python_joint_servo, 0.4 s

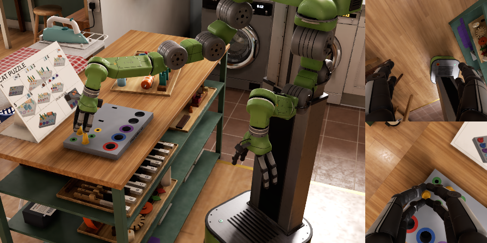R joints 8 42 35 21 149 92 -107, 753 -300 97, 33 -10 -94, -30 -95 -1, 0, tips 18 -5 147, 18 7 148, -18 5 147, -18 -8 147. L joints 18 -33 94 58 75 -165 147, 424 310 127, 0 0 -100, 0 -100 0, 126, tips 18 74 147, 18 -74 147, -18 -74 147, -18 74 147. Torso joints 732. Base. Camera 1283 1082 1016, -50 -68 -53, -81 59 1
right.servo_j([0.132, 0.735, 0.604, 0.363, 2.605, 1.610, -1.871])
right.gripper.move(0.000)
right.move_thumb(0.018, -0.005, 0.147)
right.move_index(0.018, 0.007, 0.148)
right.move_middle(-0.018, 0.005, 0.147)
right.move_ring(-0.018, -0.008, 0.147)
left.servo_j([0.318, -0.572, 1.634, 1.004, 1.308, -2.874, 2.561])
left.gripper.move(0.126)
left.move_thumb(0.018, 0.074, 0.147)
left.move_index(0.018, -0.074, 0.147)
left.move_middle(-0.018, -0.074, 0.147)
left.move_ring(-0.018, 0.074, 0.147)
torso.move(0.732)
base.move(0.000, 0.000, 0.000)

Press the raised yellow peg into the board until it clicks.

right.servo_j([0.133, 0.753, 0.572, 0.358, 2.615, 1.584, -1.860])
right.move_thumb(0.018, 0.001, 0.145)
right.move_index(0.018, -0.001, 0.145)
right.move_middle(-0.018, -0.001, 0.145)
right.move_ring(-0.018, -0.004, 0.145)
left.servo_j([0.317, -0.570, 1.633, 1.003, 1.307, -2.874, 2.561])
